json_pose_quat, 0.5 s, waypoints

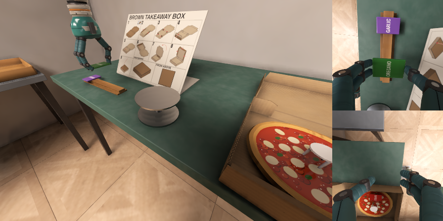R 338 -401 174, 1 0 -100, -100 1 -1, 54, tips 0 -36 145, 12 35 146, -12 35 146. L 456 524 100, 1 0 -100, 100 -4 1, 66, tips 0 44 146, 12 -39 147, -12 -39 147. Base. Head 31 38. Camera 182 45 232, 68 41 -61, 51 -86 0
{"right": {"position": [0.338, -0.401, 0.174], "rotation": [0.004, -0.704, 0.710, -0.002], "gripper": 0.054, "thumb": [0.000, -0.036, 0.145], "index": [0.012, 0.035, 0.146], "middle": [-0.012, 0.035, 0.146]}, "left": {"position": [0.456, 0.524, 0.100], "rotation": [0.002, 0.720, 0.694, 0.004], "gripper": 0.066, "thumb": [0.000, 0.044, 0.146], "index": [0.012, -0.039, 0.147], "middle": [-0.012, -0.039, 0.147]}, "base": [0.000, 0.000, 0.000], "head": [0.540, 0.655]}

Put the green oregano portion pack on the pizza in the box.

{"right": {"gripper": 0.055, "thumb": [0.000, -0.037, 0.145]}, "left": {"position": [0.468, 0.324, 0.114], "rotation": [0.003, 0.731, 0.682, 0.002], "gripper": 0.052, "thumb": [0.000, 0.038, 0.145], "index": [0.012, -0.035, 0.146], "middle": [-0.012, -0.036, 0.147]}}
